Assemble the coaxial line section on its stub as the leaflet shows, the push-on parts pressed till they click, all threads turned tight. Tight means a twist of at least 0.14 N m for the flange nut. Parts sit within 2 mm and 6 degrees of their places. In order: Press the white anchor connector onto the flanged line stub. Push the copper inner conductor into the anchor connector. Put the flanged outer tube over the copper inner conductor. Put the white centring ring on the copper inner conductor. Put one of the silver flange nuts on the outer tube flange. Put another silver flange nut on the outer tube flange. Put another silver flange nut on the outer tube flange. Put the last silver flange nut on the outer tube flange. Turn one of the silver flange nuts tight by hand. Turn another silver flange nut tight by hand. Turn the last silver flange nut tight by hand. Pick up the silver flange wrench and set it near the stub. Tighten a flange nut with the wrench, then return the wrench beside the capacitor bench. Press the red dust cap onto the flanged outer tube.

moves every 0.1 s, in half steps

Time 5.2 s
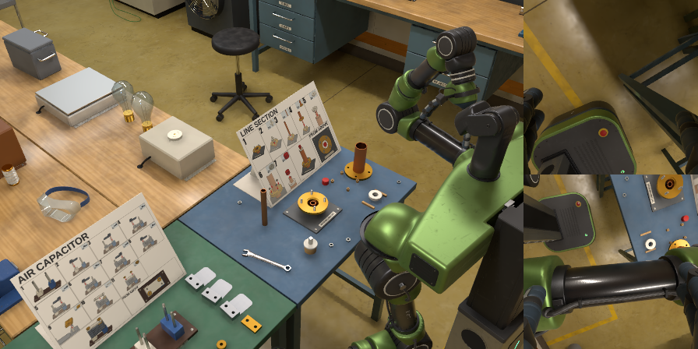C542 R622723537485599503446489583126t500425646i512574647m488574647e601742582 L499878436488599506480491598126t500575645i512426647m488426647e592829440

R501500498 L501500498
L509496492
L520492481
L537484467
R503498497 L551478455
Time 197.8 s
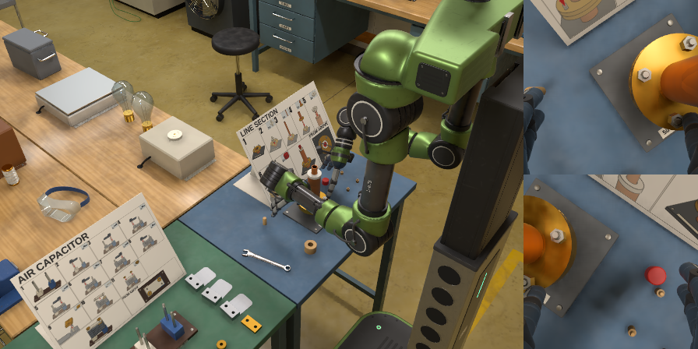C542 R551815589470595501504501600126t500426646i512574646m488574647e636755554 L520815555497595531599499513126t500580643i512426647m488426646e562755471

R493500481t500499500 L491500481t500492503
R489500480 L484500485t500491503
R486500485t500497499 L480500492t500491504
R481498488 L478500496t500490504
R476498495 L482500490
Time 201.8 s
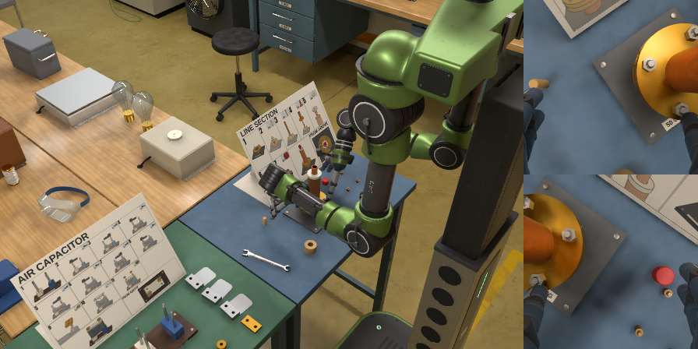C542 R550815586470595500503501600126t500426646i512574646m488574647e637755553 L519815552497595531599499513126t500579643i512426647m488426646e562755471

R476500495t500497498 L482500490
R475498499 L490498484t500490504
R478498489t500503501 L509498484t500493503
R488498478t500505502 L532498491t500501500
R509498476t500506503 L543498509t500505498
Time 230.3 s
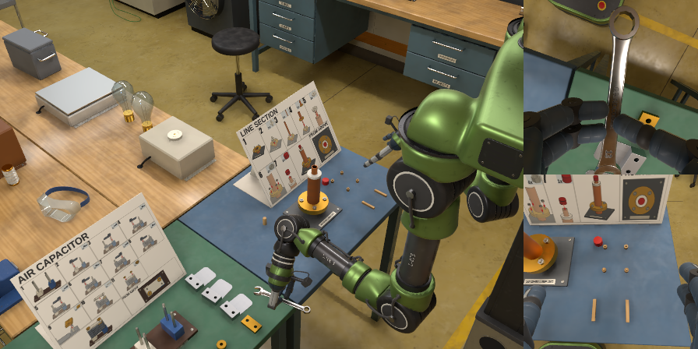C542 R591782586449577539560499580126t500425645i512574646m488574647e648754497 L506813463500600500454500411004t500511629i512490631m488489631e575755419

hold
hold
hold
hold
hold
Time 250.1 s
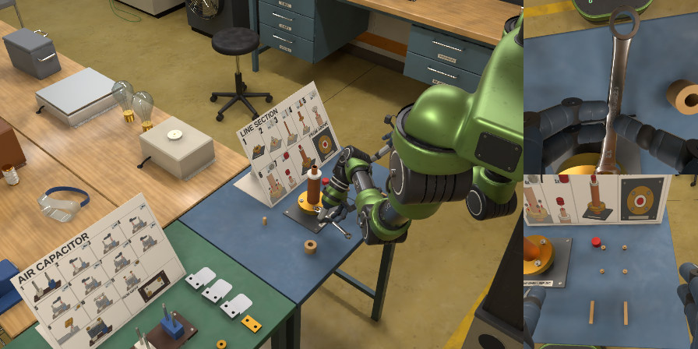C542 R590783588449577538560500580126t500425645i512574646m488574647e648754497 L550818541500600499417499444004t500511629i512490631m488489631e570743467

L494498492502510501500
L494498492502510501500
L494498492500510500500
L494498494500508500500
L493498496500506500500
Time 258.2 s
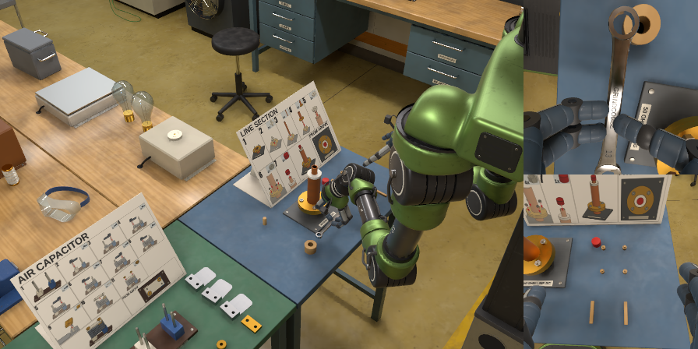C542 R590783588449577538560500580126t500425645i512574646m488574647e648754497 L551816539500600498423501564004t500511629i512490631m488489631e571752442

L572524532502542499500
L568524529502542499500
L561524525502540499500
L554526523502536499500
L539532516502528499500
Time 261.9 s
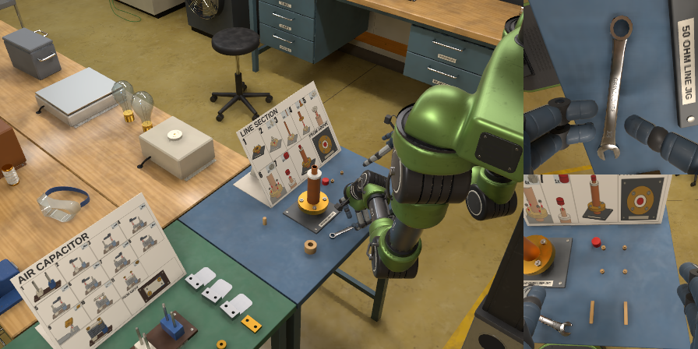C542 R590783588449577538560500580126t500425645i512574646m488574647e648754497 L568825547500600500451500587023t500521629i512480631m488480630e574751447

hold
hold
hold
B501495500
B502486500
B503476500
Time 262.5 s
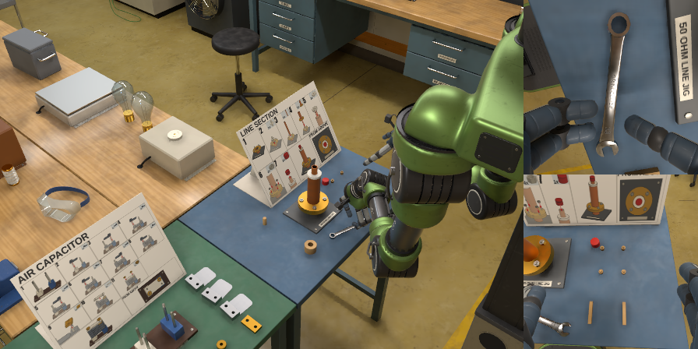C542 R591783589449577539560499580126t500425645i512574646m488574647e650754500 L569825549500600500451500587023t500521629i512480631m488480630e575751450

L505500504 B504466501
B506458501
B507452500
B507447500
B508444501
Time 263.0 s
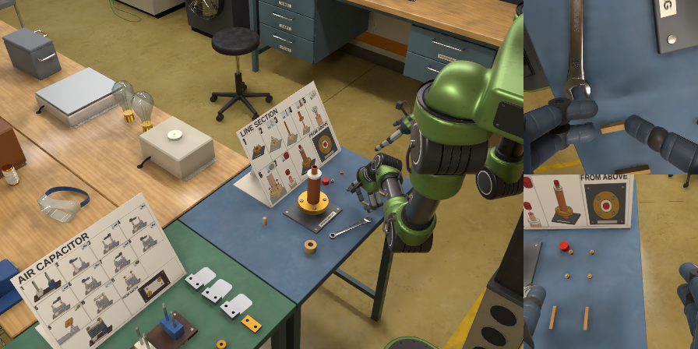C542 R605783610449577538560500580126t500425645i512574646m488574647e663754519 L583825569500600500451500587023t500521629i512480631m488480630e589751469

B508443501
B508443501
B507445501
B507450500
B506456500
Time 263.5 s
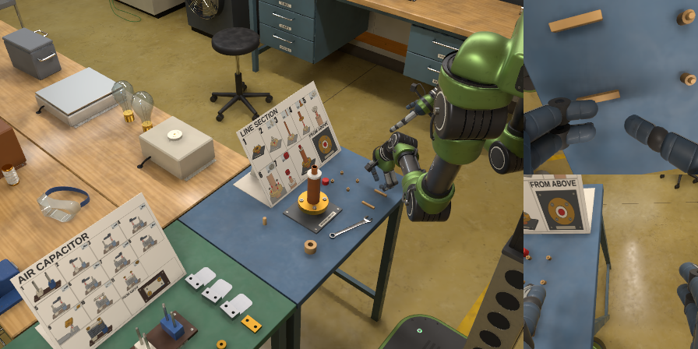C542 R622783635449577538559500581126t500425645i512574646m488574647e680754545 L600825595500600500451500587023t500521629i512480631m488480630e606751494

B505463500
B504471501
B503481500
B502491500
hold
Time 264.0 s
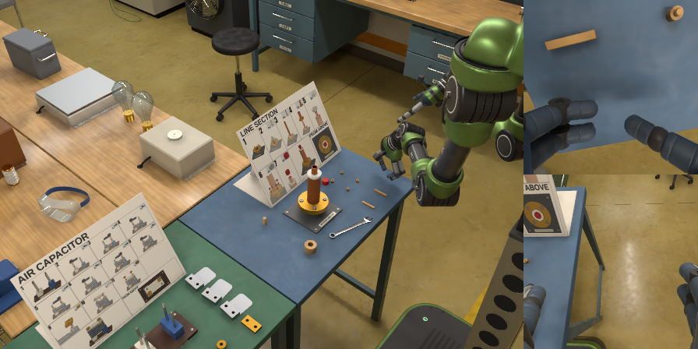C542 R630783647449577538559500581126t500425645i512574646m488574647e688754556 L607825606500600500451500587023t500521629i512480631m488480630e613751505

hold
hold
hold
hold
Rt500507500i500493500m500494500 L494496494500488494500
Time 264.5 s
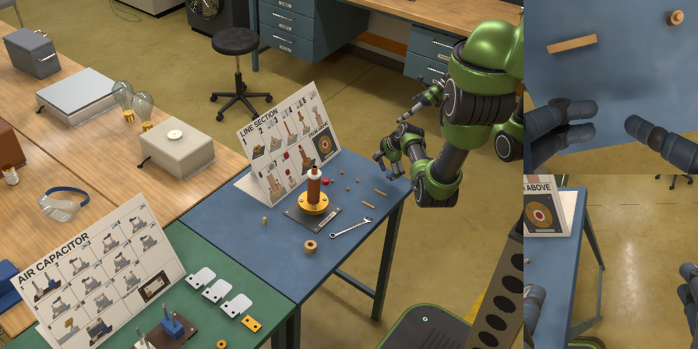C542 R629783646449577538559500581126t500425645i512574646m488574647e687754556 L607825605500600500451500587023t500521629i512480631m488480630e613751506

Rt500513500i500487500m500488500 L482492484502474486500
Rt500512500i500488500m500489500 L468486469504456474500
Rt500512500i500488500m500489500 L456482459504440466500
Rt500512500i500488500m500489500 L449478453504430459500
R499498496t500512500i500488500m500489500 L447476453503424457500
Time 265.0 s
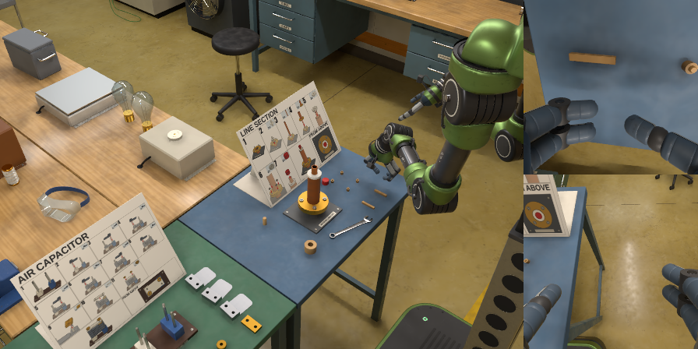C542 R629783646449577538559500581096t500443646i512556647m488557647e687754556 L600822600519598506425511565023t500521629i512480631m488480630e611753500

Rt500511500i500488500m500489500 L447476453503422455500
Rt500512495i500488495m500489498 L448476451503420455500
Rt500512490i500488490m500489494 L448476451503420455500
Rt500513485i500487485m500488488 L449476449503420457500
Rt500511489i500489489m500488486 L447476448501420456500
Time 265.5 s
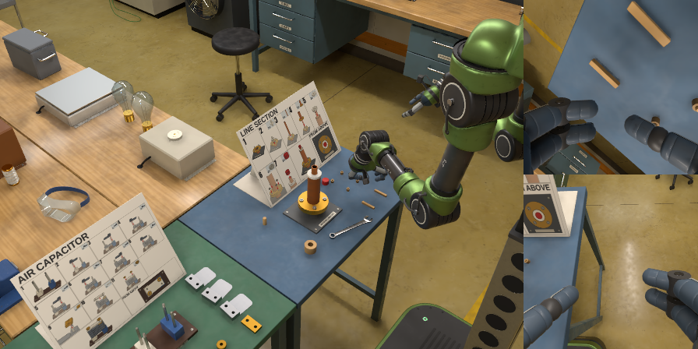C542 R629783646449577538559500581057t500463636i512535637m488539641e687754556 L589817590542586529409541511023t500521629i512480631m488480630e609754490

R499500496t500511493i500489494m500489490 L449476449501420456500
R491504483499494498500t500510498i500490498m500490495 L449476447503420457500
R479510466496488493500t500506499i500494499m500490498 L451476448503420457500
R464518441493480488500t500505499i500495499m500494499 L449474447503422457500
R452526423490474484500t500501499i500499499m500499499 L449474447503422457500
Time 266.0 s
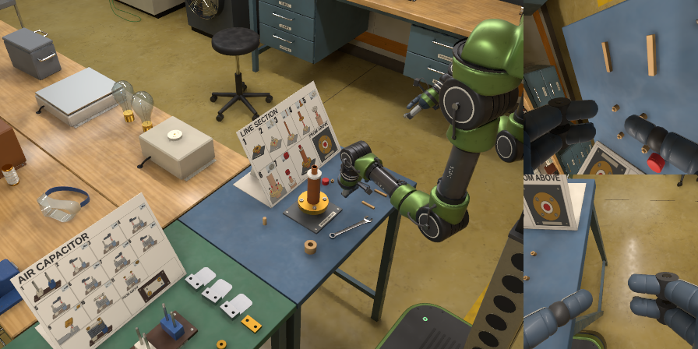C542 R626785641450580533554499584030t500476630i512523631m488523631e688754556 L577811579541570558438569462023t500521629i512480631m488480630e612755481

R442530409488470484500t500504498i500497499m500499499 L452474446501422454500
R438534402487466481500t500501500i500499500m500498500 L452474446501420454500
R435534399487464481500t500502500i500498500m500498500 L452474446501420454500
R435534399489464482500t500504498i500497499m500496499 L451472448503420455500
R435534397491464483500t500500501i500500501m500499501 L451470448503422455500
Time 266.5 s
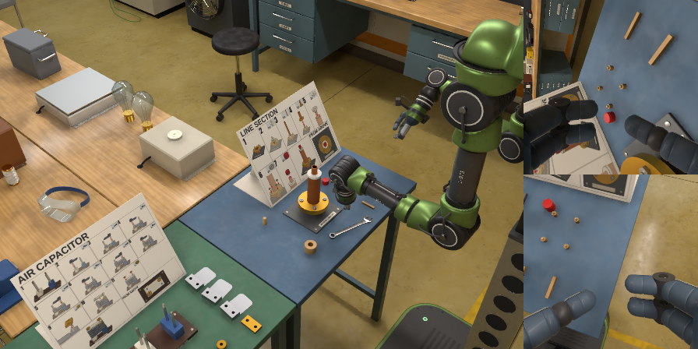C542 R612793619456589513531501595024t500479628i512520630m488521630e690754557 L565804567520557580498582442023t500521629i512480631m488480630e618754475

R435532397491464481500i500501501m500500501 L449470447503422455500
R436532395491464481500 L449470447501422454500
R436532395494464479500 L448470444502422452500
R436532395494466479500 L448470444504422451500
R438532393492466479500 L446468444504424451500
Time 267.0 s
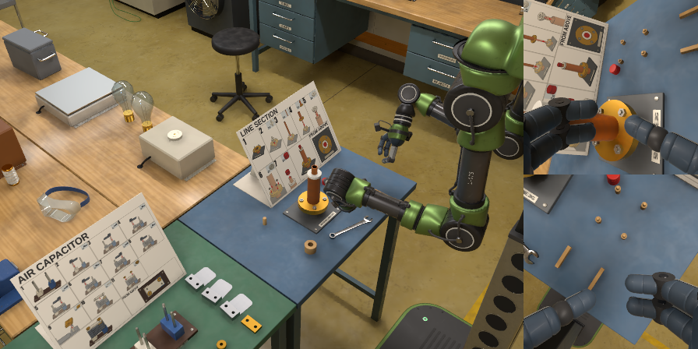C542 R597801595470595498504503600025t500478630i512521631m488521631e685755564 L552798555488554583559572462023t500521629i512480631m488480630e624754474

R441534392491466481500 L446468444504424451500
R443534393489468480500 L444466443504424451500
R443534391489468480500 L444466443504422451500
R441532390490468478500 L444466443504424451500
R439530392494470479500 L442466443507424450500
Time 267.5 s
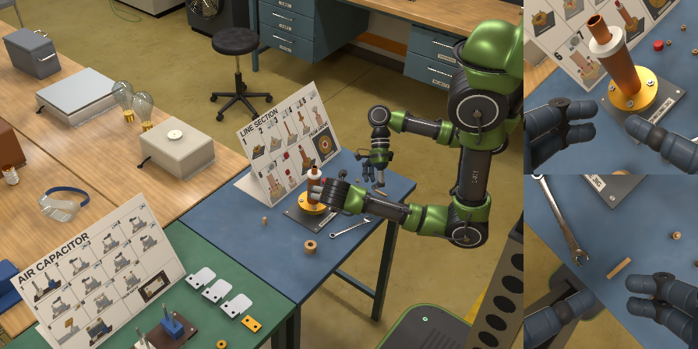C542 R584809570488598487480511597025t500478630i512521631m488521631e669753568 L539790542463561570590542511023t500521629i512480631m488480630e626754476

R434528394498470480500 L443464441507424450500
R426528400503470484500 L445466441507426450500
R418526406509470490500 L448466444508432454500
R417522416516472496500 L457472456507444462500
R423520429518472501500 L469480465504458472500
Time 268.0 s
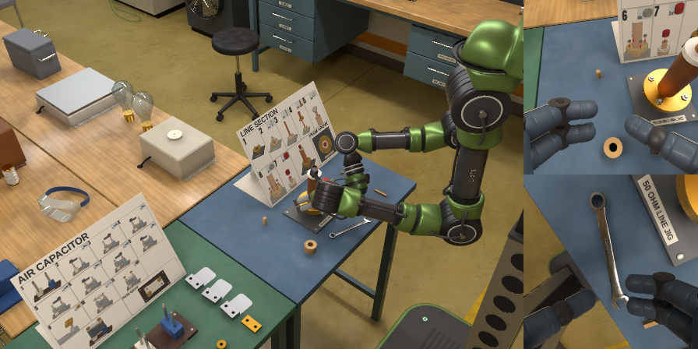C542 R567816548503599490459510591025t500478630i512521631m488521631e643744565 L526783530455574551579507560023t500521629i512480631m488480630e622754479

R446522450517478505500 L483486480503476484500
R471524472513484506500
hold
R501506498503496503500 L506498502
hold
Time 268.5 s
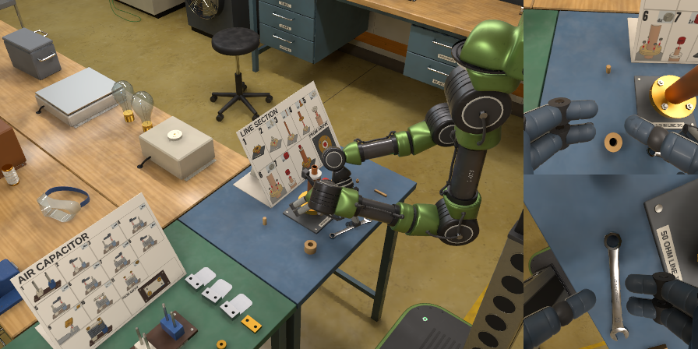C542 R559820542501600500449501586025t500478630i512521631m488521631e632738561 L523782527455576547573501568023t500521629i512480631m488480630e620754480

hold
hold
hold
hold
hold
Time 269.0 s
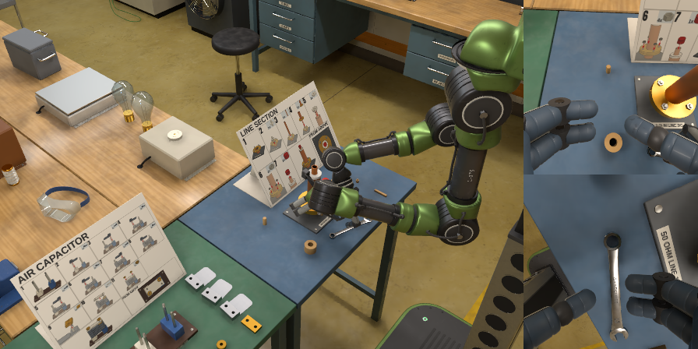C542 R559820542501600500449501586025t500478630i512521631m488521631e632738561 L523782527455576547573501568023t500521629i512480631m488480630e620754480

R505498504 L506498502
L505498504
hold
hold
hold
R513508506
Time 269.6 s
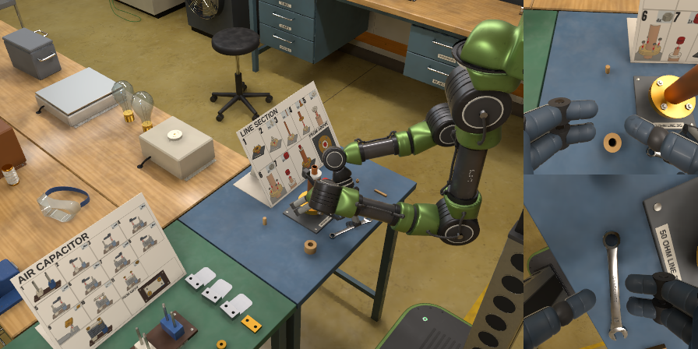C542 R560820542501600500449501586025t500478630i512521631m488521631e632738561 L524782527455576547573501568023t500521629i512480631m488480630e620754479

R524518516499502502500
R537530524
R539534529499502502500
R537534524
R526530516
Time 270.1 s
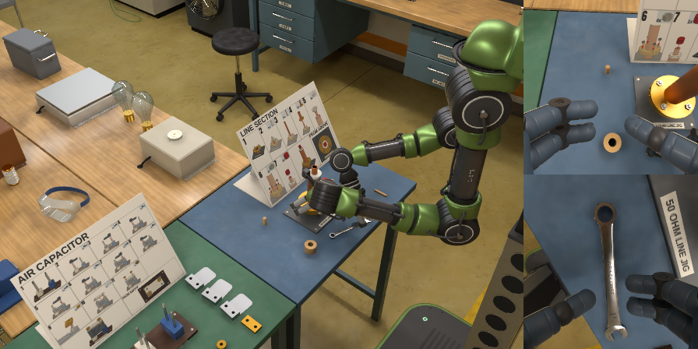C542 R566827547500600500450500586025t500478630i512521631m488521631e639742563 L524782527455576547573501568023t500521629i512480631m488480630e621754479

R514526508 L502498499
R505524504
R504522501
R502518501
R502512499
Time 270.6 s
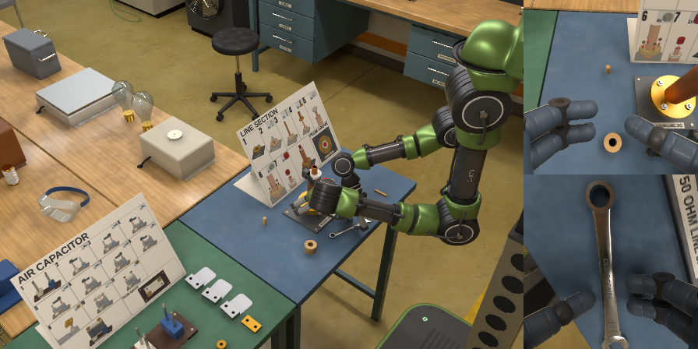C542 R567832548500600500450500586025t500478630i512521631m488521631e638741563 L524782527455576547573501568023t500521629i512480631m488480630e620754480

hold
R504500499
hold
Rt500505500i500495500m500495500
hold
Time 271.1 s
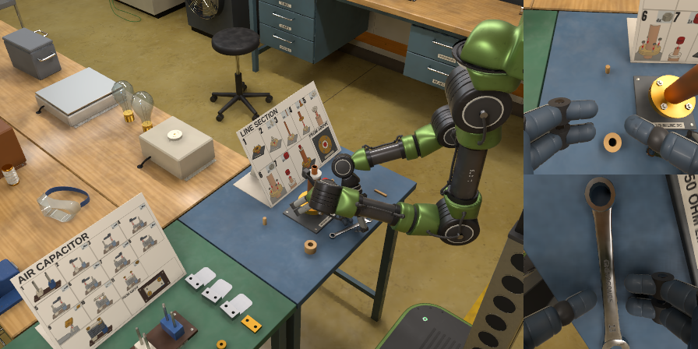C542 R568833548500600500450500586021t500480630i512519631m488519631e637741563 L524782527455576547573501568023t500521629i512480631m488480630e621754479

Rt500505500i500495500m500495500
Rt500505500i500495500m500495500
Rt500505500i500495500m500495500
Rt500505500i500495500m500495500
Rt500505500i500495500m500495500
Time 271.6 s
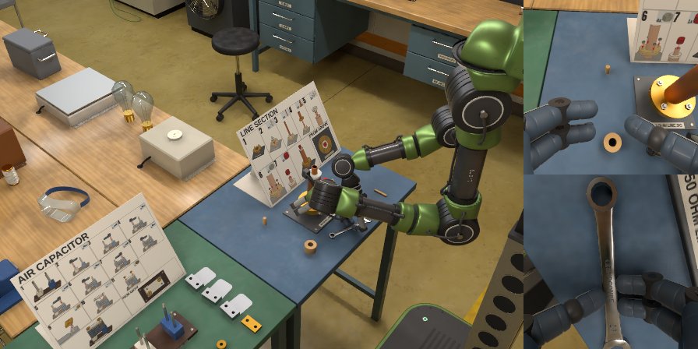C542 R568833548500600500450500586007t500488630i512512631m488512631e637741563 L524782527455576547573501568023t500521629i512480631m488480630e621754480

Rt500501500i500499500m500495500
Rt500503497i500497498m500497498
Rt500503497
Rt500504498i500496498m500497498
hold
Rt500505498m500496498
Ri500495498
hold
